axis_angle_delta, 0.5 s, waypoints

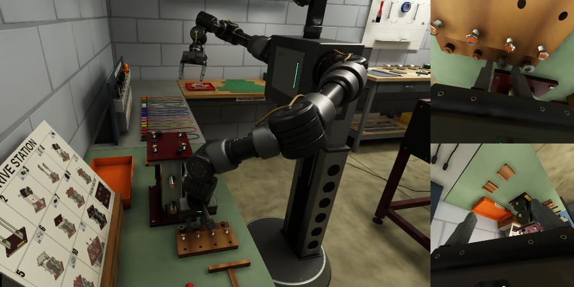R 455 -333 1122, 25 40 -88, -85 53 0, 100. L 544 302 793, -1 -34 -94, 100 -1 0, 34. Camera 667 950 1394, -24 -87 -43, -97 24 4

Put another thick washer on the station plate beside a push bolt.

right position: 0.0 0.0 0.0
left position: -0.1 0.0 -0.1; rotation: 0.39 -0.68 0.62 0.1; gripper: 1.0
